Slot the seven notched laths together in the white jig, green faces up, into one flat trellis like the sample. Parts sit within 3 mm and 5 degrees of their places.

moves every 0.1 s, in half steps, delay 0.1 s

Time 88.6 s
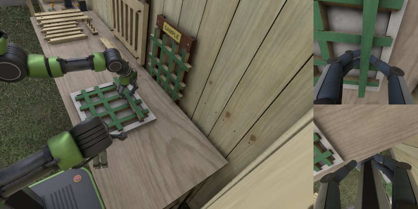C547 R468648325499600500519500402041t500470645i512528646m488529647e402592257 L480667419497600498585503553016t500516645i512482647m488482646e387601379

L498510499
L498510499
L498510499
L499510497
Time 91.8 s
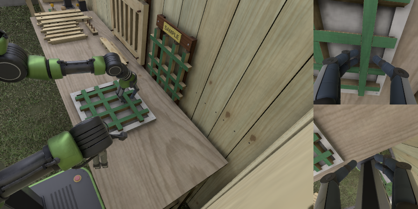C547 R468648325499600500519500402041t500470645i512528646m488529647e402592257 L481670419500600499584501554038t500528645i512473647m488473647e386601379

L557426513488474472500
L586428511474458462500
L589436503457442451500
L569444494443432451500
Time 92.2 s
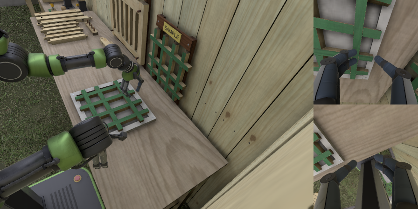C547 R468648325500600500519500402041t500470645i512528646m488529647e402592257 L489659420513599494576494564041t500529645i512471647m488472647e389600380

L539458485436424456500
L517472480431422460500
L500484484428420465500
L494490490429420468500
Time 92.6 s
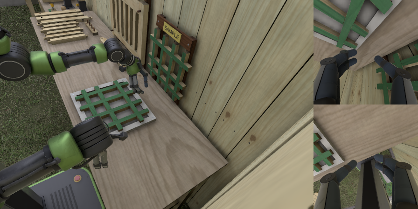C547 R468648325499600500519500402041t500470645i512528646m488529647e402592257 L499651418550582471536510593041t500529645i512471647m488472647e386601380

L491492499428420469500
L489494507429420470500
L484494519432418470500
L479494527434416471500
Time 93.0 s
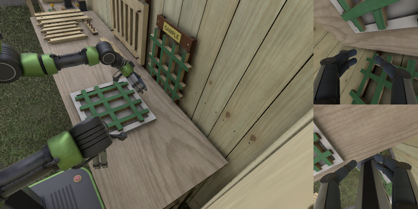C547 R468648325499600500519500402041t500470645i512528646m488529647e402592257 L499649417574560470501543591041t500529645i512471647m488472647e381601377

L476490537434416471500
L476484546435416469500
L473478554438416468500
L473472563439414466500
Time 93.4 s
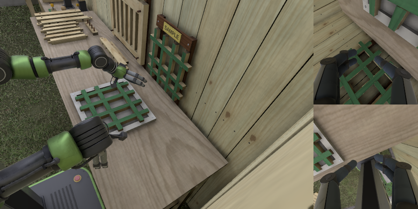C547 R468648325499600500519500402041t500470645i512528646m488529647e402592257 L496647423592538493473576560041t500529645i512471647m488472647e375601374

L465470568440414465500
L461472570441414463500
L451476569441414463500
L445480567441414463500
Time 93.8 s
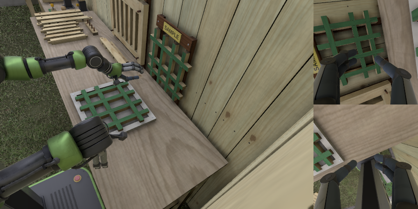C547 R468648325499600500519500402041t500470645i512528646m488529647e402592257 L491643436592523530472595513041t500529645i512471647m488472647e371601372

L438486563441414463500
L433492558440414460500
L429498551440414460500
L425502544440414460500
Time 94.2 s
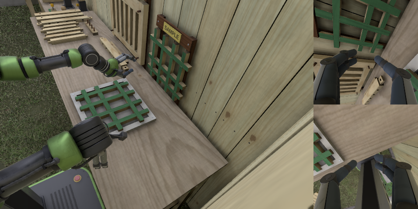C547 R468648325500600500519500402041t500470645i512528646m488529647e402592257 L480640448572522566498595470041t500529645i512471647m488472647e369601370

L423506534440414460500
L423510525440414460500
L426514512440416460500
L429516503438416459500
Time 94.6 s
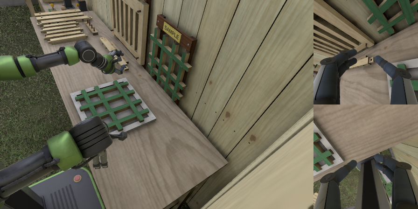C547 R468648325499600500519500402041t500470645i512528646m488529647e402592257 L465641456535539585546571448041t500529645i512471647m488472647e367600368

L433518491439416458500
L438518483439418458500
L446520473439418458500
L453518466437418457500
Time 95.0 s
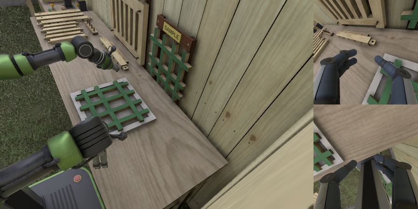C547 R468648325500600500519500402041t500470645i512528646m488529647e402592257 L453645454508564576584537460041t500529645i512471647m488472647e365600366

L464512458437420457500
L473506454436420456500
L484502449436420456500
L491500444436422456500
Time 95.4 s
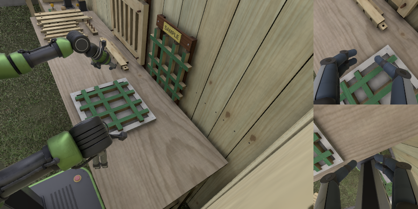C547 R468648325500600500519500402041t500470645i512528646m488529647e402592257 L447648448498586552599508492041t500529645i512471647m488472647e365600365

L500498437438428459500
L505496436442436461500
L505496452454450471500
L499496474469462482500
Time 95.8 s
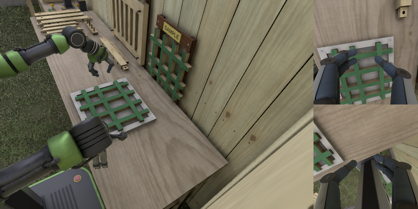C547 R468648325500600500519500402041t500470645i512528646m488529647e402592257 L447648437506598517593489536041t500529645i512471647m488472647e364600363

L498498492484478491500
L497500498493490496500
hold
hold
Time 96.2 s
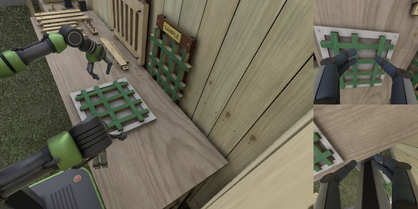C547 R468648325500600500519500402041t500470645i512528646m488529647e402592257 L447648433512599504584487553041t500529645i512471647m488472647e363599362

hold
hold
hold
hold
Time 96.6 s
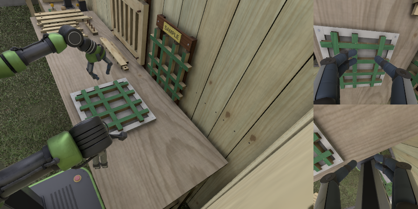C547 R468648325500600500519500402041t500470645i512528646m488529647e402592257 L447648433512599504584487553041t500529645i512471647m488472647e363599362

hold
hold
hold
hold
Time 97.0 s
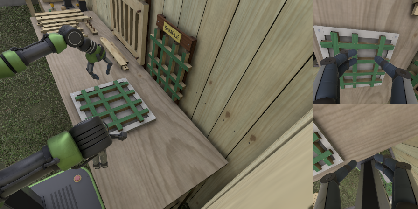C547 R468648325500600500519500402041t500470645i512528646m488529647e402592257 L447648433512599504584487553041t500529645i512471647m488472647e363599362

done
